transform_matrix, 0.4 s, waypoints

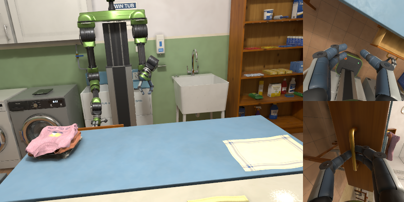R 517 -186 754, 95 0 -32, 32 0 95, 3, tips 0 -11 144, 12 9 146, -12 9 146. L 510 221 1032, 25 0 -97, 32 -94 8, 31, tips 0 25 145, 12 -23 146, -12 -23 147. Base. Camera 2039 145 1458, -95 7 -31, 9 99 -6
right matrix: 0.004 0.317 0.949 0.517 1.000 -0.002 -0.003 -0.186 0.001 0.949 -0.317 0.754; gripper: 0.003; thumb: 0.000 -0.011 0.144; index: 0.012 0.009 0.146; middle: -0.012 0.009 0.146
left matrix: 0.914 0.321 0.249 0.510 0.331 -0.944 0.000 0.221 0.235 0.083 -0.969 1.032; gripper: 0.031; thumb: 0.000 0.025 0.145; index: 0.012 -0.023 0.146; middle: -0.012 -0.023 0.147
base: 0.000 0.000 0.000

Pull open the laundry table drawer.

right matrix: 0.005 0.315 0.949 0.502 1.000 -0.003 -0.004 -0.187 0.002 0.949 -0.315 0.755; gripper: 0.000; thumb: 0.000 0.013 0.131; index: 0.012 -0.011 0.136; middle: -0.012 -0.009 0.137
left matrix: 0.914 0.321 0.249 0.509 0.331 -0.944 0.000 0.221 0.235 0.083 -0.968 1.032; index: 0.012 -0.023 0.147; middle: -0.012 -0.024 0.147
